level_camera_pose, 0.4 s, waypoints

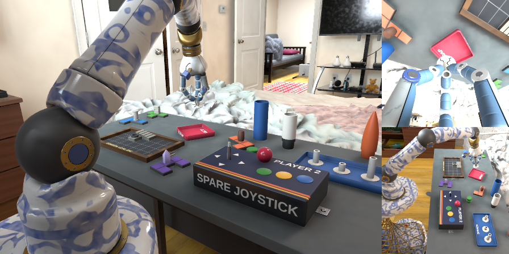R 13 209 976, 8 97 24, -72 -11 68, 10, tips 0 -11 146, 13 7 146, -11 7 146. Base. Camera 367, -1 31 95, 100 4 0
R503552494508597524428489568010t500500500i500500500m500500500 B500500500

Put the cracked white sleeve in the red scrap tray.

R500565506505597522428489569000t500513493i484490490m515491491
